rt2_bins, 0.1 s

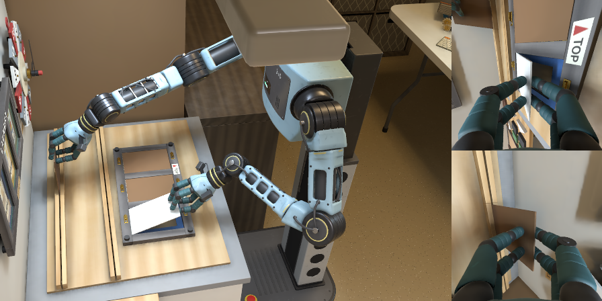R 763 -65 148, 72 0 -69, 69 0 72, 7, tips 19 -12 131, 19 11 131, -19 11 131, -19 -11 130. L 437 135 76, 81 -2 -58, -58 1 -81, 3, tips 19 11 131, 19 -8 130, -19 -8 130, -19 11 131. Base. Camera 628 1214 1233, -22 -72 -65, -97 24 6

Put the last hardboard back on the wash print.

0 127 128 133 128 128 128 255 128 128 128 128 128 128 128 128 128 128 128 128 130 128 127 128 139 128 182 128 131 128 128 124 128 128 124 128 128 132 128 128 128 128
